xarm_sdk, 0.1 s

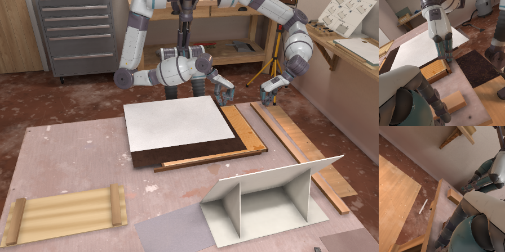R 353 123 783, 23 -6 -97, 20 98 -2, 0, tips 20 46 152, 27 62 154, 9 55 85. L 417 334 800, -7 -4 -100, -7 100 -3, 0, tips 15 -54 149, 30 -62 154, 9 -56 78. Base. Camera 1754 -423 1678, -79 20 -57, 24 97 2
right.set_servo_cartesian([353.3, 122.8, 782.7, -179.1, 13.8, 168.7])
right.set_gripper_position(0)
right.move_thumb(19.9, 46.1, 152.0)
right.move_index(27.0, 61.9, 154.4)
right.move_middle(8.5, 54.6, 85.2)
left.set_servo_cartesian([416.9, 334.0, 799.8, -178.3, -4.4, -176.0])
left.set_gripper_position(0)
left.move_thumb(15.2, -53.6, 148.5)
left.move_index(30.4, -61.7, 154.2)
left.move_middle(8.7, -55.6, 78.1)
base.move(0.0, 0.0, 0.0)

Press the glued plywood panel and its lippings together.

right.set_servo_cartesian([352.9, 122.8, 782.7, -179.1, 13.8, 168.7])
right.move_thumb(20.5, 49.6, 151.5)
right.move_index(26.6, 64.6, 155.2)
right.move_middle(8.6, 54.8, 84.7)
left.set_servo_cartesian([416.9, 332.6, 790.8, -178.4, -4.5, -176.0])
left.set_gripper_position(4)
left.move_thumb(16.8, -50.8, 149.7)
left.move_index(30.2, -64.1, 155.0)
left.move_middle(8.7, -55.3, 82.3)
base.move(-0.1, 0.0, 0.0)
